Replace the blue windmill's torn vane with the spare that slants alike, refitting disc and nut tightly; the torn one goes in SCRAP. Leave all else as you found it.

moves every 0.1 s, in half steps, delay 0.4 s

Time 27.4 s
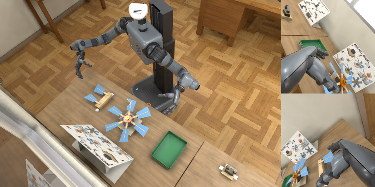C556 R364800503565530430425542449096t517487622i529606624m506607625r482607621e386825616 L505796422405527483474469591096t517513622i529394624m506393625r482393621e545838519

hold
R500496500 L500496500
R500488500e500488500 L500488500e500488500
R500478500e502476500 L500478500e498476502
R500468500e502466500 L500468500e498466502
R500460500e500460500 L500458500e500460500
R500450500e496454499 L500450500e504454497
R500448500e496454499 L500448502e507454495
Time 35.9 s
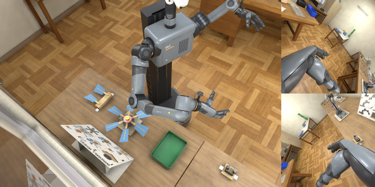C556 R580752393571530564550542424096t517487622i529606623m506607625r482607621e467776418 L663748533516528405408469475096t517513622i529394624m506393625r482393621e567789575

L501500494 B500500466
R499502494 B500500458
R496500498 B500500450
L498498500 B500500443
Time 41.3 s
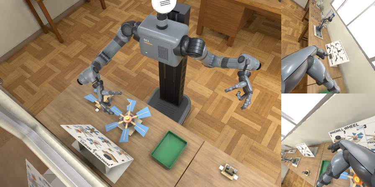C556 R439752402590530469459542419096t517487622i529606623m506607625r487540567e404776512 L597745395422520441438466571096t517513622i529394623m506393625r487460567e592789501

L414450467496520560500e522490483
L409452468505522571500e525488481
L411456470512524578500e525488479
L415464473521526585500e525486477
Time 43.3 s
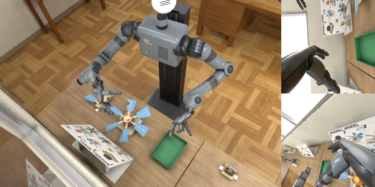C556 R439752402590530469458542419096t517487622i529606623m506607625r487540567e404776512 L526803371508569428591524533096t517513622i529394623m506393625r487459567e608781473

L451482486521496527500e450532479
L461484491516498520500e458524484
L470488496510500513500e471516488
L482492498505500507500e485508494
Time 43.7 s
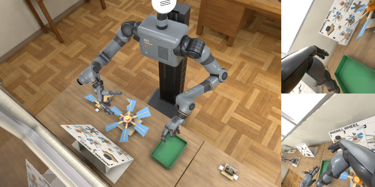C556 R439752401590530469459542419096t517487622i529606623m506607625r487540567e404776512 L513808372493589455579533552096t517513622i529394623m506393625r487459567e597790467

L494496499502500502500e494502499
L500498500
L502500500
hold
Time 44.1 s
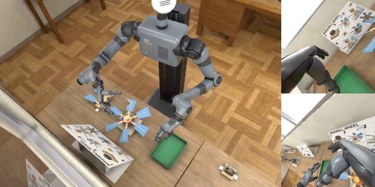C556 R439752402590530469459542419096t517487622i529606623m506607625r487540567e404776512 L506806371483591463575536555096t517513622i529394623m506393625r487459567e591794465

R502500500t500503501i500498501m500497500
R506506499504498502500t500508502i499492501m500492500
R512514500507498507500t500512502i499489501m500488500
R522524501511496511500t500511501i499488500m500488500
R532534500516494514500t500511500i499489500m500488500
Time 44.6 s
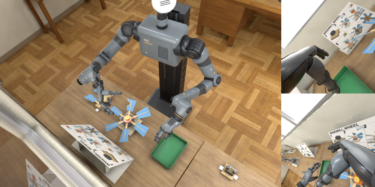C556 R439752402590530469459542419096t517487622i529606624m506607625r487540567e404776512 L505806371483591463575536556096t517513622i529394623m506393625r487459567e590794464

R536542501520494519500t500509499i500495500m500494500
R538552503523496523500t500503500i500495500m500495500
R538556505525496527500i500499500m500499500
R533556508522496529500t500508500i500495500m500495500r500500499e495480473
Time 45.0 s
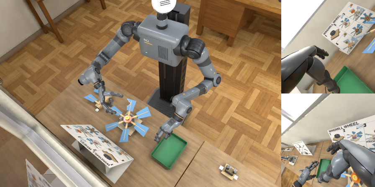C556 R443756402589538474458544421076t517500624i528592625m506593625r487540567e403774510 L505806371483591463575536556096t517513622i529394623m506393625r487459567e590794464

R527556510520498529500t500501500i500498500m500498500r500500501e499484476
R521556511520500531500t500504500i500497500m500497500r500499500e497482477
R514554514518502531500t500499500i500501500m500501500r500500501e499482478
R510552515518502533500m500501500
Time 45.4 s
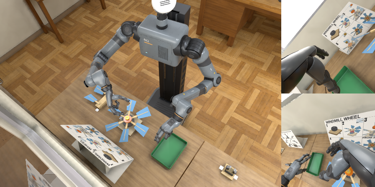C556 R451769403581557485452549428065t517506624i527587625m506587625r487540567e401769505 L505806371483591463575536556096t517513622i529394623m506393625r487459567e590794464

R504552515516504532500
R500550516512506532500
R494548517510506534500
R490546517510506536500m500499500r500500499
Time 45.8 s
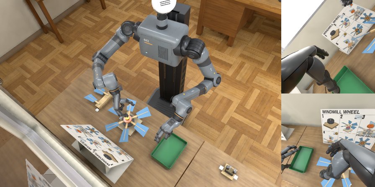C556 R454780406568573493442548434058t517510624i527584625m506585625r487540567e401767501 L505806371483591463575536556096t517513622i529394623m506393625r487459567e590794464

R486542516508506535500
R482540516506506535500
R478536515504508535500
R476532515502508534500e496472481
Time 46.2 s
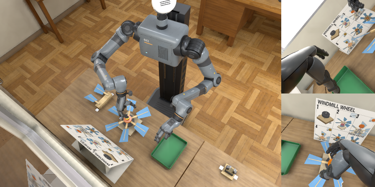C556 R453793410544590500427535442060t517509624i527585625m506586625r487540567e401762497 L505806371483591463575536556096t517513622i529394623m506393625r487459567e590794464

R476528513500506530500e492462481
R478520511501506526500e494464481
R485514508500504518500e498474486
R489508505498502512500e499482490
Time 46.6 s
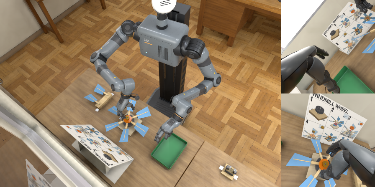C556 R448802413519598501417516447059t517509624i527585625m506585625r487540566e400758493 L505806371483591463575536556096t517513622i529394623m506393625r487459567e590794464

R494504503e501490494
hold
R500500500
hold
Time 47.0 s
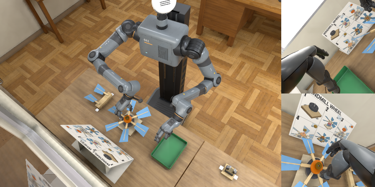C556 R443806415502600500413502450059t517509624i527585625m506585625r487540566e400753491 L505806371483591463575536556096t517513622i529394623m506393625r487459567e590794464

Rt500501500i500497500m500497500
R502504500t500507500i499492500m500492500
R502506500t500511500i499488500m500489500e501490494
R502510500t500510500i500495500m500495500e501484490
R502514498t500503500i500495500m500495500e503490490
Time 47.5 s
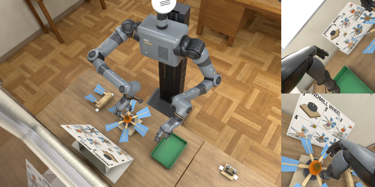C556 R442807415500600500413500450059t517509624i527584625m506584625r487540566e399752490 L505806371483591463575536556096t517513622i529394623m506393625r487459567e590794464

R502520498t500503500e503494492
R502522498t500506499i500495499m500496499e503494492
R504522499t500502500i500499500m500499500e505496491
R504524499502502500500e505498491
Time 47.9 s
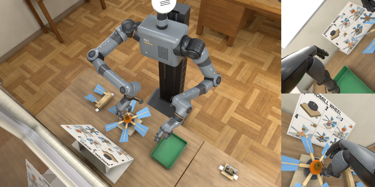C556 R443809415500600500413500450039t517519624i526575625m506575625r487540566e399750489 L505806371483591463575536556096t517513622i529394623m506393625r487459567e590794464

R504524499t500498500e507502491
R504522499500500500500
R502522500
R500520500
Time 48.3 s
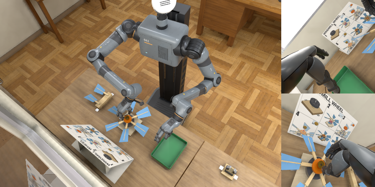C556 R443814415500600500413500451034t517522624i526572625m506572625r487540566e400749487 L505806371483591463575536556096t517513622i529394623m506393625r487459567e590794464

R500516500
R502514500
R502512500
R500512500
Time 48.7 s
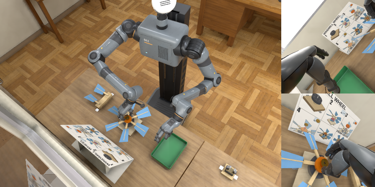C556 R444819415500600501413500451035t517521624i526572625m506572625r487540566e402750486 L505806371483591463575536556096t517513622i529394623m506393625r487459567e590794464

R500510500
R500508500
R500506500
hold
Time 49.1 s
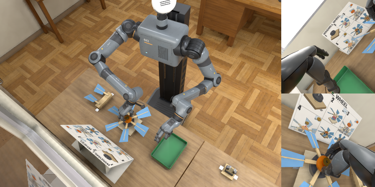C556 R444822415500600501413500451035t517521624i526572625m506572625r487540566e402752486 L505806371483591463575536556096t517513622i529394623m506393625r487459567e590794464

R500502500
hold
hold
hold
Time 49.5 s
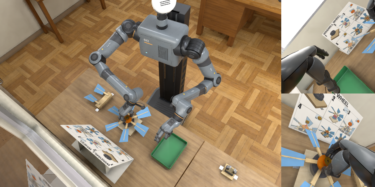C556 R444824415500600501413500451035t517521624i526572625m506572625r487540566e403752486 L505806371483591463575536556096t517513622i529394623m506393625r487459567e590794464

R498498500t500505500i499494500m500495500
hold
Rt500505500i499494500m500495500
Rt500504500m500495500
Rt500499500i500499500m500495500
Rt500506499i500495499m500497499
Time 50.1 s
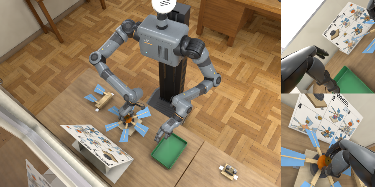C556 R444824415500600500413500451030t517523624i526569625m506570625r487540566e402752486 L505806371483591463575536556096t517513622i529394623m506393625r487459567e590794464

Rt502519495i499489497m500492496r500500498
R502500502500496500500t502525492i499487496m500490495r500500497
R502498502500478500500t503523492r500500497
R500498502500456500500t503525491i499486495m500488495r500500497
R500498502500436500500t502521493i499487496m500490496r500500497
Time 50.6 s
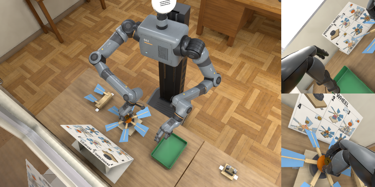C556 R444824414500600500413500451023t517526624i525566625m506566625r487540566e402752486 L505806371483591463575536556096t517513622i529394623m506393625r487459567e590794464

R500498500500422500500t501524491i499485495m500489495r500500497
R500498500500416498500t502527490i499484495m500487495r500500497
R500496502500416498500t502530488i499482494m500486494
R500498502500416498500r500501498
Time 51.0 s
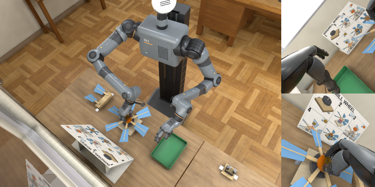C556 R444824415500600501427500432021t518528623i525566625m506565624r487540562e400750489 L505806371483591463575536556096t517513622i529394623m506393625r487459567e590794464

R500498502500418498500r500501498
R500496500498430498500
R498496500498446498500
R498496498498470498500r500501499
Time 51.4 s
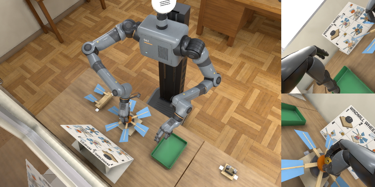C556 R444824415499600501490501401020t517529623i525566625m506565624r487541559e391739500 L505806371483591463575536556096t517513622i529394623m506393625r487459567e590794464

hold
R498496498500500500500
hold
Rt502523492i499487496m500489496
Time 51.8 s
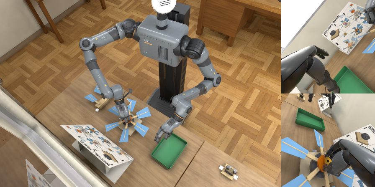C556 R444824415500600501529501404020t517528623i525565625m506565624r487541557e390734501 L505806371483591463575536556096t517513622i529394623m506393625r487459567e590794464

Rt501508498i500496499m500496499
Rt500499500i500501500m500501500
R498496500t500499500i500501500m500501500
R498498502t499499500i500502500m500502500
R498500502t500499500i500502500m500502500
R500500502500504500500t500495500i500505500m500505500r500499502
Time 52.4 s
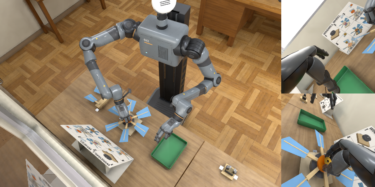C556 R444824415500600501530501405023t517526623i525567625m506566625r486542556e390734501 L505806371483591463575536556096t517513622i529394623m506393625r487459567e590794464

R500502502502524500500i501505500m500505500r500499505
R502502502502550500500r500498506
R504502501500576500500t500499500i500501500r500499506
R502500498500594502500i500499500r500500505
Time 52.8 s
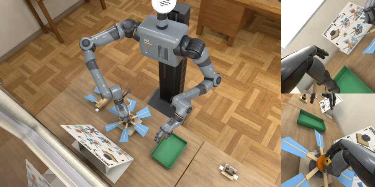C556 R443823415500600500529500404029t517524623i526570625m506569625r487542557e390733501 L505806371483591463575536556096t517513622i529394623m506393625r487459567e590794464

R500498498500600502500
R500498498500600502500r500500502
R502500498500600502500e548554444
R502500498502600502500
